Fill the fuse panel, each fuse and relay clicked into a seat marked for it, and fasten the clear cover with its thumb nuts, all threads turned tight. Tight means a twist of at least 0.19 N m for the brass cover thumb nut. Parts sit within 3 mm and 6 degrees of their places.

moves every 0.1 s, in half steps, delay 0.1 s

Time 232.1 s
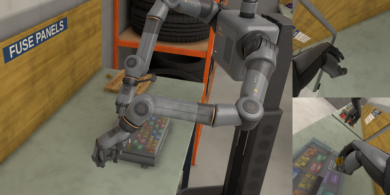C528 R493680548500600501468501405022t517527623i525567624m506563624r486542557e530575633 L480674477500600500594500535031t517476624i526430625m506430624r487460567e592635495

R509518436498482500500e521548446
R504522465500486500500e506548475
R500520488500492500500
R500512500
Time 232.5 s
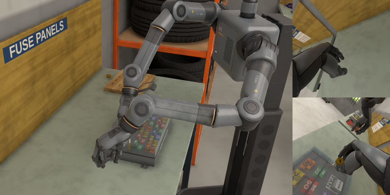C528 R495683533500600500482500402022t517527623i525567624m506563624r486542557e536584619 L480674476500600500594500535031t517476624i526430625m506430624r487460567e593635495

hold
R500498500498500502500
hold
R500500502
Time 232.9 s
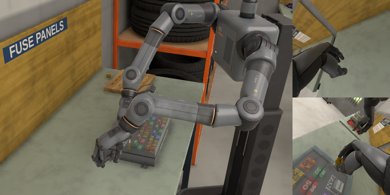C528 R495685533500600500483500401022t517527623i525567624m506563624r486542557e535586620 L480674477500600500594500535031t517476624i526430625m506430624r487460567e593635495

hold
L498500502
R497498505 L497500505500502500500 B500500503
R495498509500502500500 L493500509 B500500507
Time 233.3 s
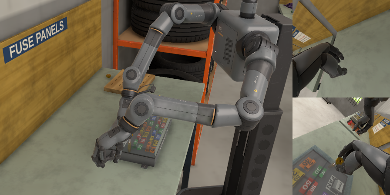C528 R495685533500600500483500401022t517527623i525567624m506563624r486542557e535586620 L480674477500600500594500535031t517476624i526430625m506430624r487460567e592635495

R494500511 L492498512500502500500 B500500512
R494500511500502500500 L488498514 B500500516
R492498515500504500500t500511498 L485500517500504500500 B500500519
R489498520500506500500 L479500522500506502500 B500500520
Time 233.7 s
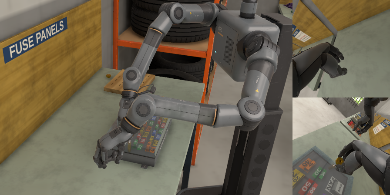C528 R496685531500600500485499401022t517527623i525567624m506563624r486542557e534586619 L482674475501600500593499536031t517476624i526430625m506430624r487460567e594635494

R484498525500506500500 L474500529500506502500 B500500519
R481500532502506500500 L469500534500506500500 B500500517
R481500532500506500500 L468498536500506500500 B500500515
R483500529500506500500 L471500533500506500500 B500500511
